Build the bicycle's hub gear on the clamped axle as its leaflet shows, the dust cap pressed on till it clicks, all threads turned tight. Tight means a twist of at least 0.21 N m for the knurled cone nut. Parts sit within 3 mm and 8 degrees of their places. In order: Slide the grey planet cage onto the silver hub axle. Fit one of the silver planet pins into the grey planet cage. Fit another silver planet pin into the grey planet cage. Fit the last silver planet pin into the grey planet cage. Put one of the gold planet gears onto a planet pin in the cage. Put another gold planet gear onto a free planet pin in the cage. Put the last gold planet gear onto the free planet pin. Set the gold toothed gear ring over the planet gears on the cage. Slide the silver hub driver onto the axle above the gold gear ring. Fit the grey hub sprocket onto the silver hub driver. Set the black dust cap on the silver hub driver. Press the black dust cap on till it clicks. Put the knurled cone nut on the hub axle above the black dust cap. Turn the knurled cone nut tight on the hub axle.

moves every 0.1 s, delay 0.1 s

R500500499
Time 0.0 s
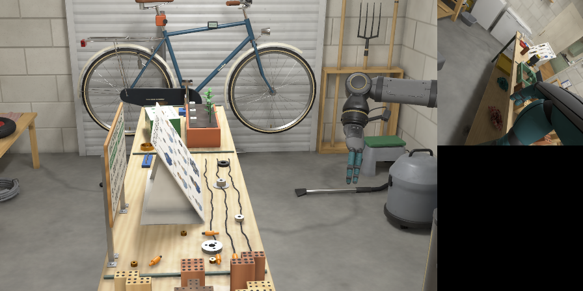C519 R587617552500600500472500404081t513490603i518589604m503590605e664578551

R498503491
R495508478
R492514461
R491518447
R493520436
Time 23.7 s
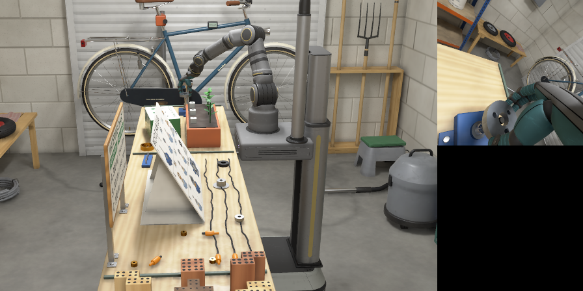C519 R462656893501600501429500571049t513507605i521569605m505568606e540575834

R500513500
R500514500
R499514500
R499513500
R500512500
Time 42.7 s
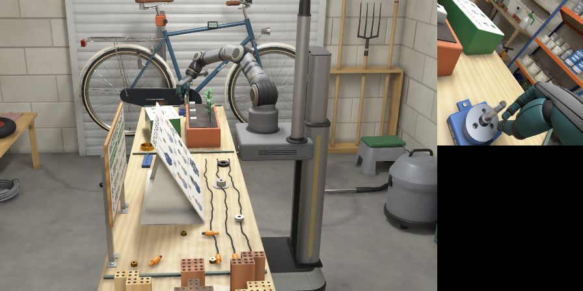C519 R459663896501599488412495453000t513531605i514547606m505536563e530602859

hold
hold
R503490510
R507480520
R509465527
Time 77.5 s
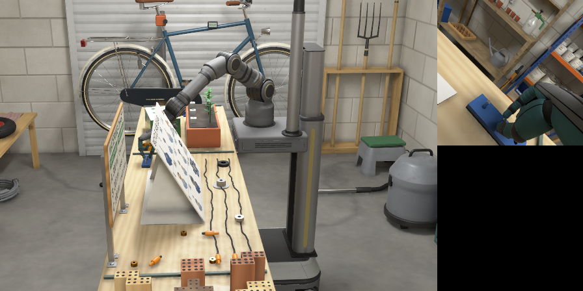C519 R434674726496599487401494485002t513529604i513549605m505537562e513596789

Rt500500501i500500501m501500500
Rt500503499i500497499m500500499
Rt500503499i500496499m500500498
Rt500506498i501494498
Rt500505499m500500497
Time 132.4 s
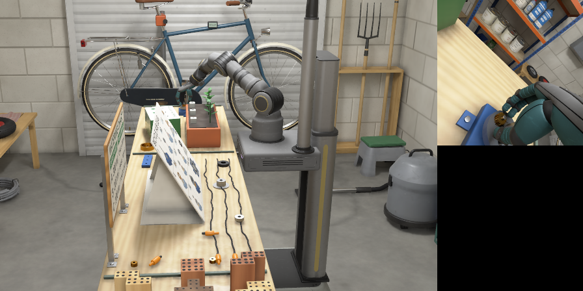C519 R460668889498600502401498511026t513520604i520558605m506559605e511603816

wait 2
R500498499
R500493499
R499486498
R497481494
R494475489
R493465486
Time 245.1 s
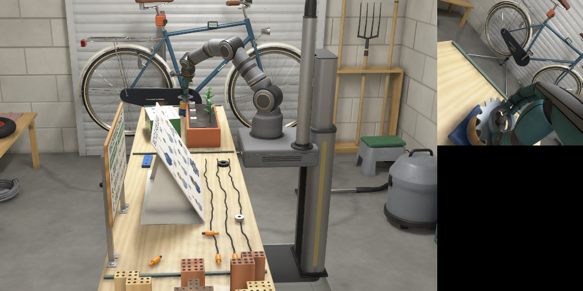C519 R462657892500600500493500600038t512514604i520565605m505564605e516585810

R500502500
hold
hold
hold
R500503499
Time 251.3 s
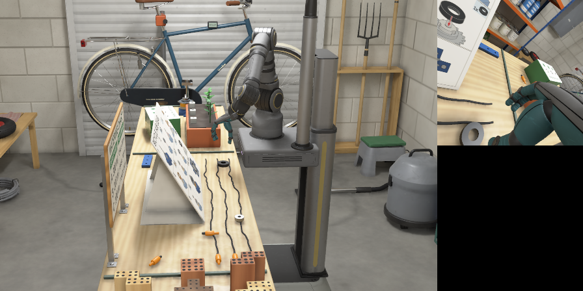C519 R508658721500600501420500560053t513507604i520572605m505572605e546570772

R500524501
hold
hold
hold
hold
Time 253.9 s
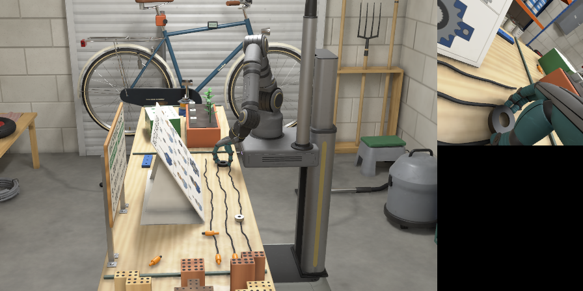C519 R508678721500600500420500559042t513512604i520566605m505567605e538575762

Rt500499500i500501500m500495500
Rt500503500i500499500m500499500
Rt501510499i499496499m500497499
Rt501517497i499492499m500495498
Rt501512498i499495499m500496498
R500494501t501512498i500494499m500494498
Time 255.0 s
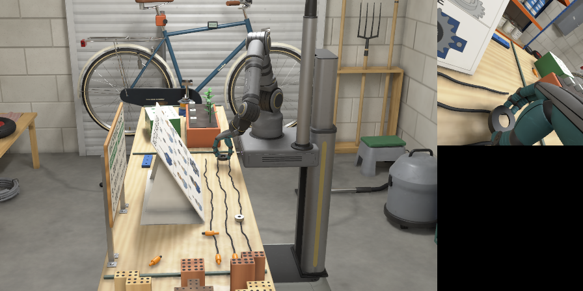C519 R508670721500600500420500559038t513514604i521564605m505564605e541573766

R490439507i499493499
R480438515t501515497i499492499m500492498
R464450526t501517497
R451466535
R442482541
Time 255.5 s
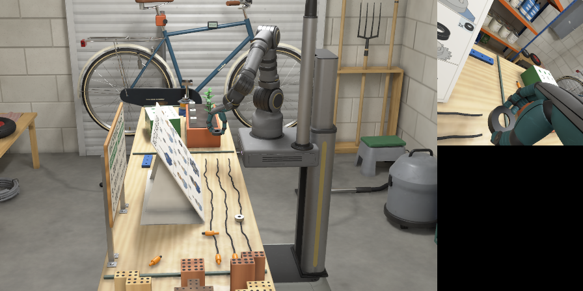C519 R500646726500600499419500559037t513514604i521564605m505564605e551568778

R439492544
R439498546
R440500548
R445501553
R450500558
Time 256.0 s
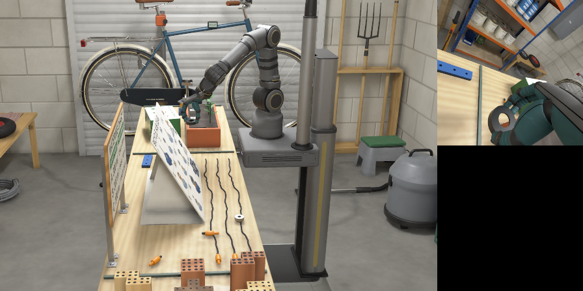C519 R475643745501600500420501559037t513514604i521564605m505564605e551568782

R459500565
R467500569
R476500573
R481500574
R485500575
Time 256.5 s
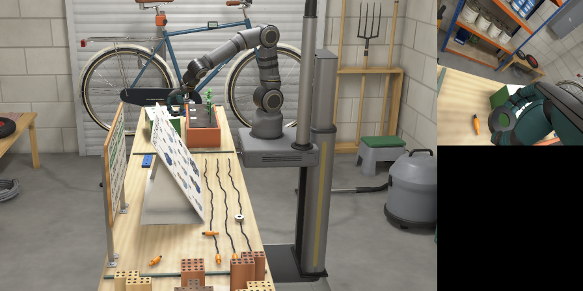C519 R459643774500600499419501559037t513514604i521564605m505564605e550568785

R486500575
R487500575
R489500576
R494499576
R501500576
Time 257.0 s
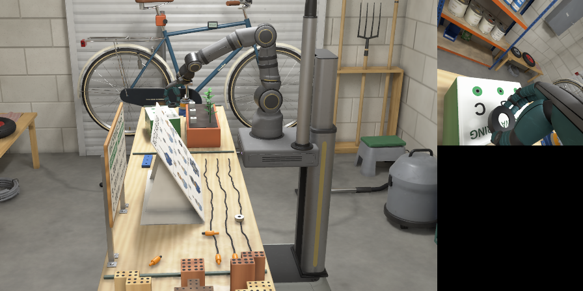C519 R454643806500600499419501559037t513514604i521564605m505564605e550568788

R510499575
R517500574
R522500573
R525500573
R522500573
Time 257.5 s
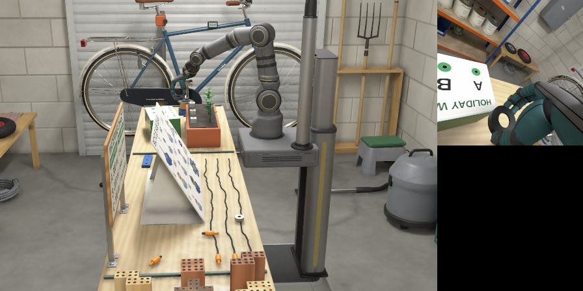C519 R459643838500600499420500560037t513514604i521564605m505564605e547568791

R517499574
R508500575
R500500575t502516497i498491499
R493500575
R489501573
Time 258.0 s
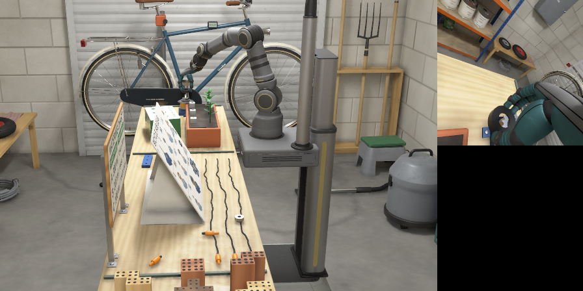C519 R465643870500600499420501560037t513514604i520564605m505564605e536571798

R487503567
R488506558
R491513540
R494518522
R497515508
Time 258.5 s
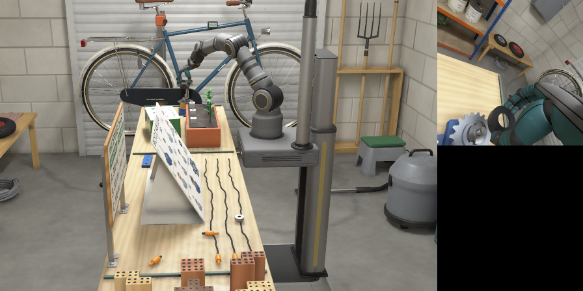C519 R460646896500600499419501559037t513514604i520564605m505564605e522584815

R498508502
hold
hold
hold
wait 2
R500500499
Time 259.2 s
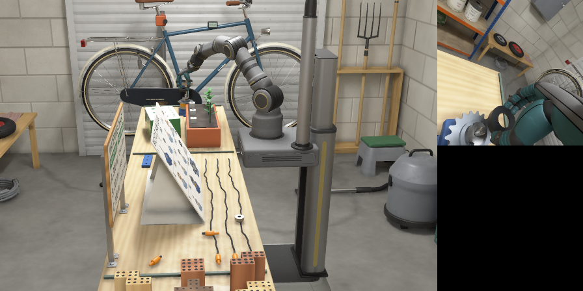C519 R460649897500600500420500559037t513514604i520564605m505564605e521586817

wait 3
R503503495498500502500
R505506490496500504500
R506507488495500504500
R505506489496500504500t500516497
R503505492497500503500
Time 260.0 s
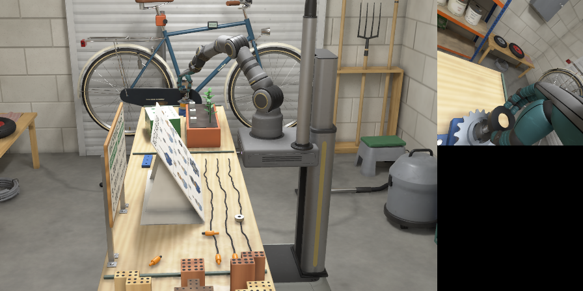C519 R461651894497600496420499559037t513514604i520564605m505564605e523584817

R503504495498500502500
R501506497
R500510499
R500513500
R500513500
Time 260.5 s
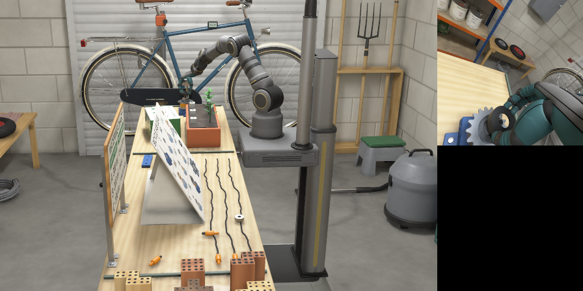C519 R462654892494600493420499559037t513514604i520564605m505564605e524583817

R500511500
R499508500
R499506500
R500504500
R500503500
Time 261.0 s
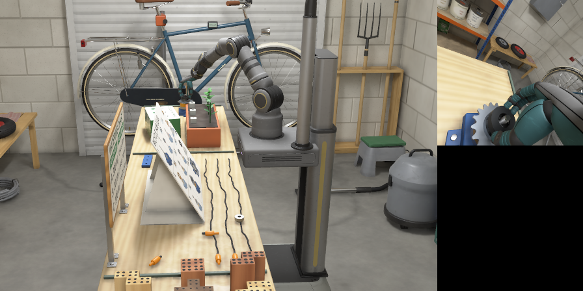C519 R462658892494600493420499559037t513514604i520564605m505564605e524584818

hold
hold
hold
Rt500512498i500494499m500494499
Rt500504500i500498500m500498500
Rt500499500i500501500m500501500
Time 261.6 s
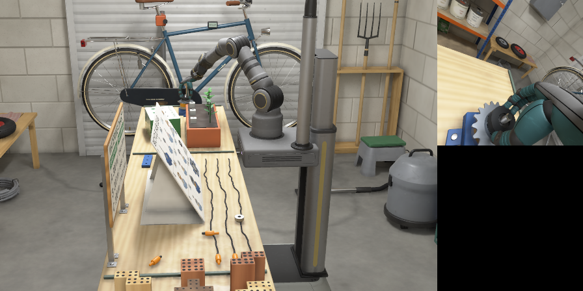C519 R462659892494600493420499559037t512514604i520564605m505564605e524585818

Rt500499500i499501500m500501500
Rt500498500i499502500m500502500
Rt500498500i500502500m500502500
Rt500497500i500503500m500503500
Ri500503500m500502500
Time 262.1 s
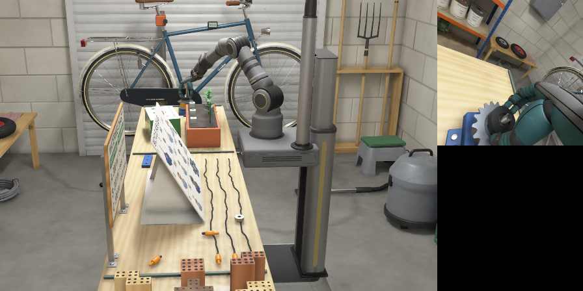C519 R462659892494600493420499559043t512512605i520566606m505566605e524585818

Rt500499500i500502500
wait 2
R499497499502500498500
R499494499504500497500
R499492498505500495500
R499492499505500495500
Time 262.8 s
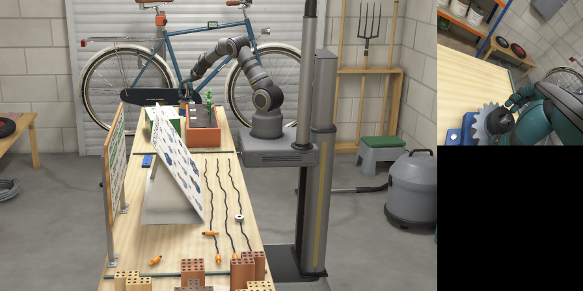C519 R462658892495600495419499559047t512510605i520569606m505568605e523584817

R499494499
R499496499502500498500
hold
R500500500
hold
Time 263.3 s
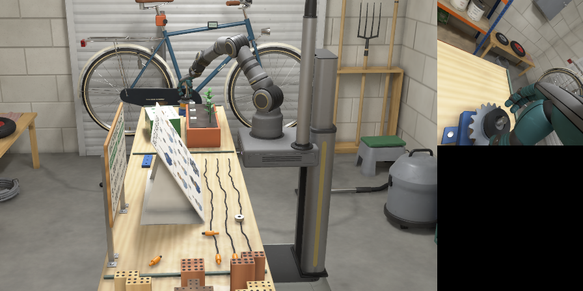C519 R462656892500600500420500559047t512510605i520569606m505568605e523583815

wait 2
Rt501506500i500495500m500494500
Rt501512500i500489500m500489500
Rt500512500i500488500m500488500
Rt500503500i500498500m500499500
Rt500508499i500496499m500496499
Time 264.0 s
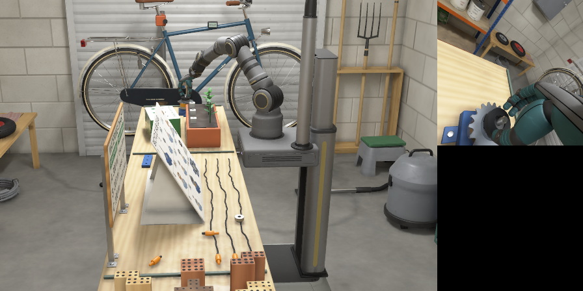C519 R462656892500600500420500559029t513519605i520560606m505559605e522583815

Rt500503500i500497500m500498500
Rt500504499i500495499m500496499
Rt500500501i500499500m500499500
Rt500499500i500499500
Rt500499500
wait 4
R500501500
hold
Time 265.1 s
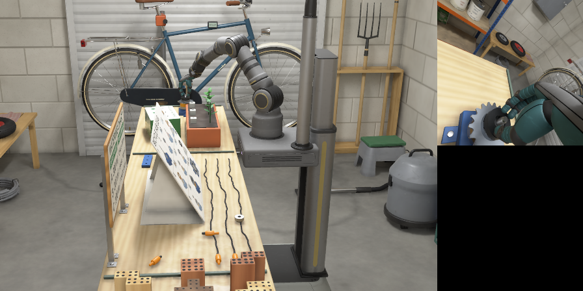C519 R462656892500600500420500559021t513523604i520555605m505556605e522583815

R500503500
R499503500
R499505500
R500506500
R500508499t500501500i500501500
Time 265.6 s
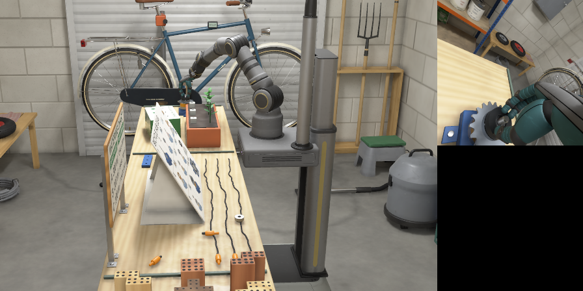C519 R462657892500600500420500559021t513522604i520555605m505556605e522584815

R500510499
R500512499
R500514500
R500515500t500503500i500499500m500499500
R499516500t501508498i500496499m500496499
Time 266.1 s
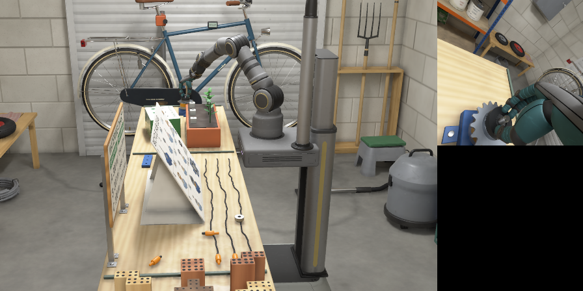C519 R462658892499600501420499560021t513523604i520556605m505556605e522584816

Rt501514496i499493498m500494498
Rt501515496m500494498
R499514500t501514497m500497499
R499510500t501508498i499495499m499500500
R500506499m500501500
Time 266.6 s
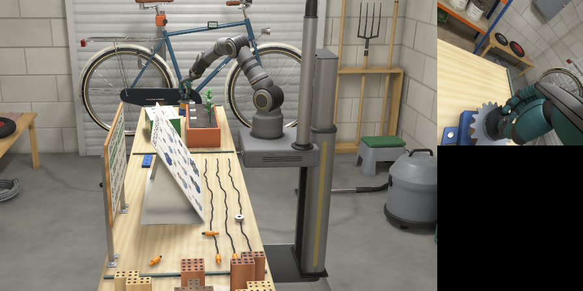C519 R462658892499600501420499560009t513531602i520554604m505550603e522584816

R500502499t500501500i500497500m500502501
R500498500t500499500i500498500
R500495500t500498501i500499501m500502501
R500494500t500492502i500502501m500504502
hold
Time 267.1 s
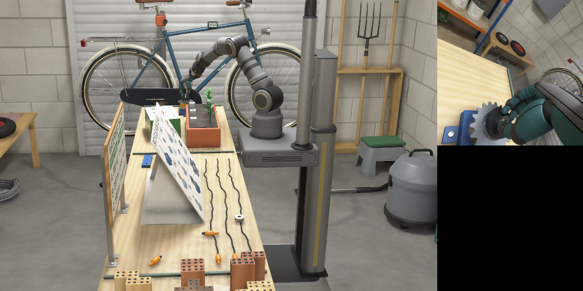C519 R462657892500600500420500559011t513529603i520553605m505552604e522584815

Rt500495501
hold
hold
R500485499t500495500i500505500m500505500
R500469499t500491500i500509500m500509500
R500450498
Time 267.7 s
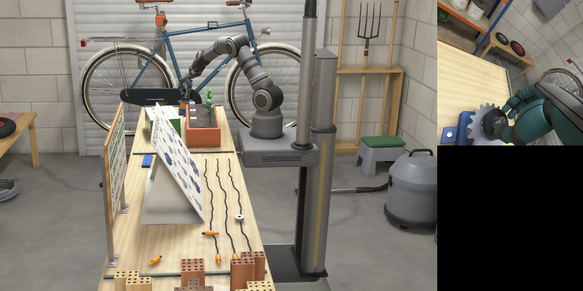C519 R462654892500600500420500559024t513521604i520558605m505558606e523583815

R501441494500498500500
R503446479500489500500
R507458462500478500500
R510476445500469500500
R512488435500464500500
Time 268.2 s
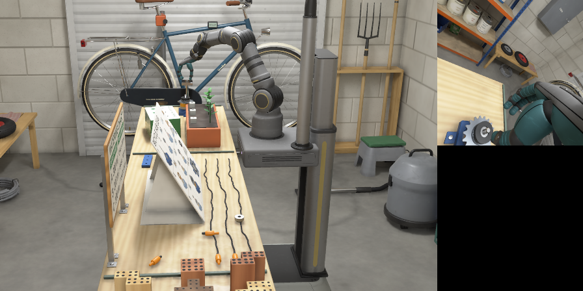C519 R464633884500600500411500546037t513515604i520564605m505564606e529577809

R513496429500462500500
R513499428499461500500
R513501428499461499500
R511501428499461499500
R509501427499461499500
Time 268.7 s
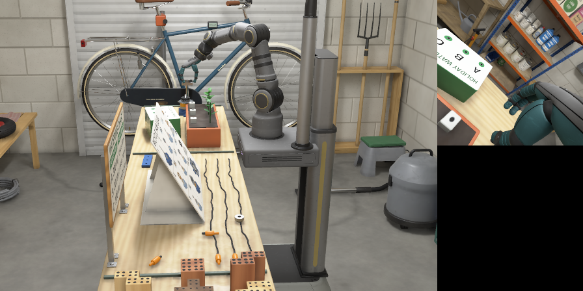C519 R469631854500600501400500492037t513514604i520564605m505564606e542570799

R507501425499461500500
R504501424499461500500
R501501422499461500500
R498501420499461499500
R497501419499461499500
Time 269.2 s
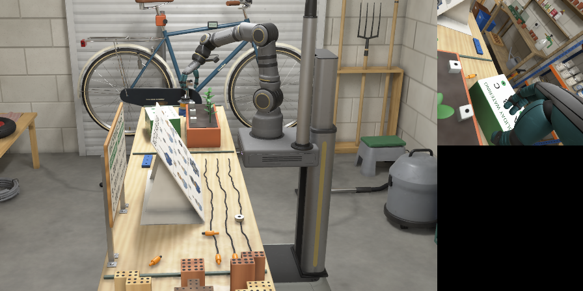C519 R472631822500600501420500439037t513514604i520564605m505564606e550568792

R496501418499461499500
R496501418499461500500
R498500418499461500500
R501500419499463500500
R505500419499472500500
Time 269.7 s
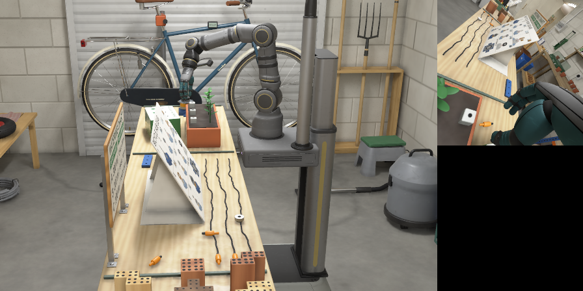C519 R470631786500600500467500406037t513514604i520564605m505564606e549568789

R510500419500482500500
R515500420500491500500
R520500420
R522500421
R523500421
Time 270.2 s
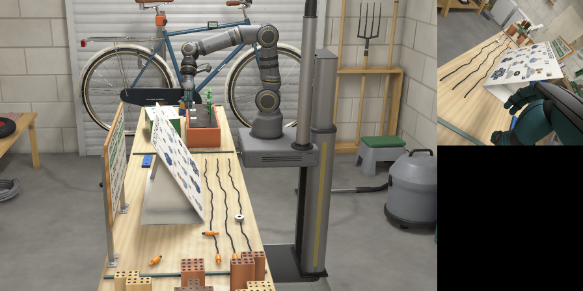C519 R476631751500600501488501401037t513514604i520564605m505564606e551568786

R523500422
R524500422
R525499422
R526499422
R529499424
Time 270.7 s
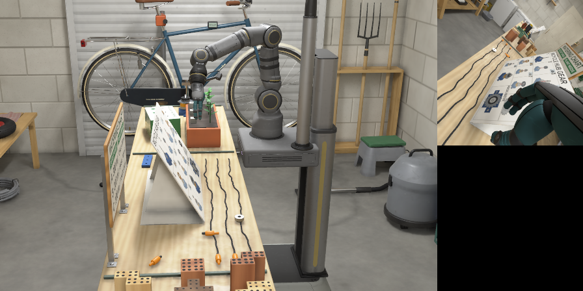C519 R486631717500600501488501401037t513514604i520564605m505564606e552568783

R533500425
R539499428
R543499430
R546500433
R548505435
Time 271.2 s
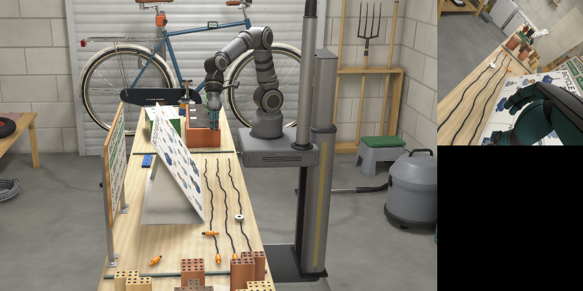C519 R503631685500600501488501401037t513514604i520564605m505564606e544569778

R546518440
R541533448
R528547464
R516554479
R505550492
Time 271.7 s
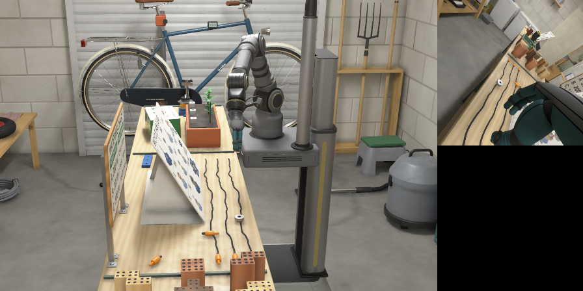C519 R520643663500600501488501401037t513514604i520564605m505564606e536575764

R501540499
R499524501
hold
hold
hold
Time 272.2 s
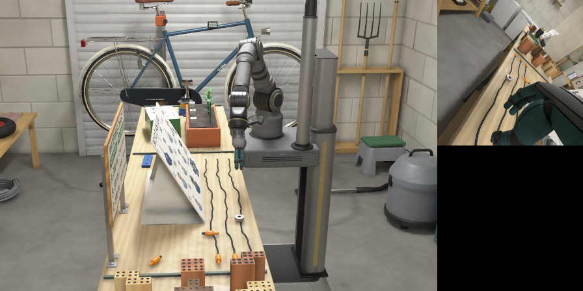C519 R521656661500600500488500401037t513514604i520564605m505564606e534578759

hold
hold
hold
R499499502
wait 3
B500501500
B501509500
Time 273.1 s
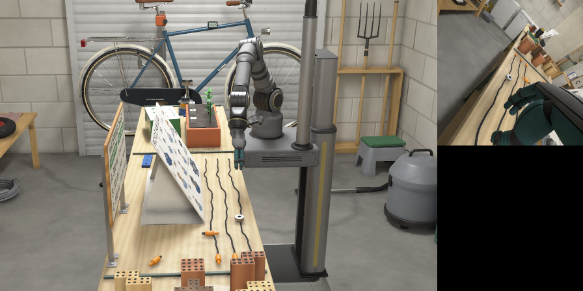C519 R521656661500600500488500401037t513514604i520564605m505564606e534578759

R499500501 B502524500
B503540501
B504550501
B505553501
B505548501
